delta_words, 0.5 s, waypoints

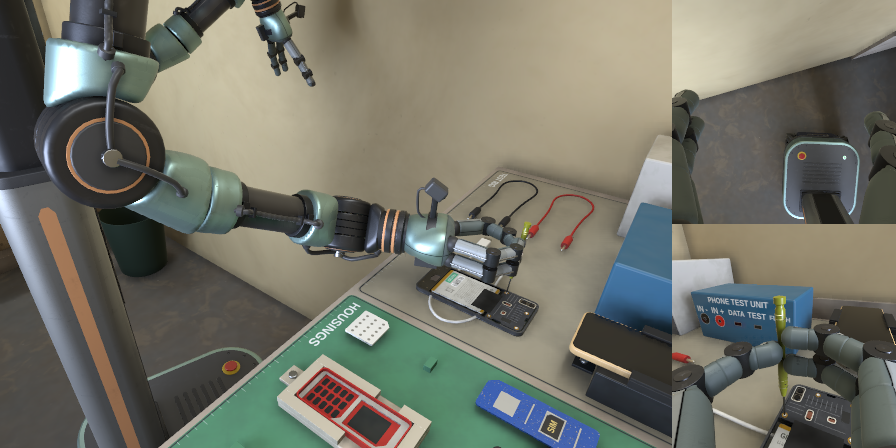R 238 318 472, 97 0 -26, -26 -2 -97, 0, tips 0 -10 130, 12 6 131, -12 7 131. L -98 238 1098, 31 93 20, 54 0 -84, 126, tips 0 75 145, 12 -74 147, -12 -74 147. Base. Camera 398, 0 51 86, 100 0 0

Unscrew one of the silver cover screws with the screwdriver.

R down 3 away 2 ccw 26t500516491i500482485m500480482 L right 0 tipaway 0 B500500500
